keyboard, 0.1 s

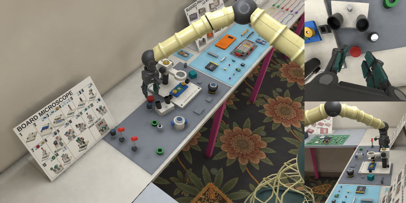R -10 1133 1139, 0 100 0, -92 0 -40, 50. Camera 1204, 0 73 68, 100 0 0

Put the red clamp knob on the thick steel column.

> f4
